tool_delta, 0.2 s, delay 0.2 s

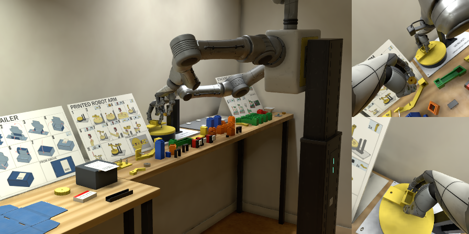R -110 496 2372, -13 98 -17, -80 0 59, 39, tips 14 23 134, 26 78 135, 7 78 135, -11 46 60. L -49 412 2167, 0 100 0, 74 0 -68, 19, tips 16 -34 133, 26 -70 135, 7 -69 135, -11 -47 60. Base. Camera 604, 0 20 98, 100 0 0

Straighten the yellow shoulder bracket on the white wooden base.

R498500508499502501485t502533490i499485496m499484495r500500500 L500500500500500500485t496487496i499507498m500506497r500500500 B500500500
